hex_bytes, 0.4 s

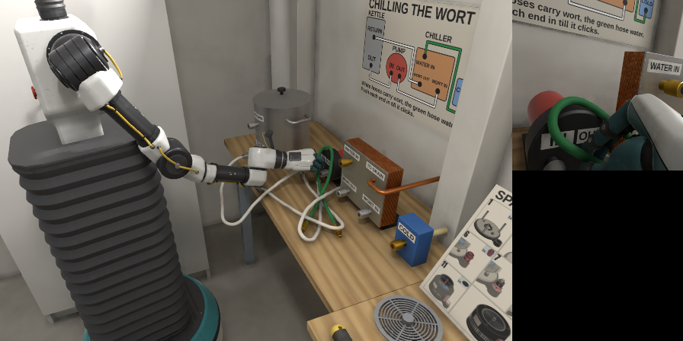R 185 644 1105, 64 67 37, 76 -53 -37, 6, tips 16 30 126, 24 51 126, 6 52 126, -10 40 62, -21 39 56. Base. Camera 726, -3 51 86, 100 5 0

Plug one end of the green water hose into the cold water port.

80A80D7EA80580A80BFFF8008008008008008008008008008028047D87FC8017DF800800800
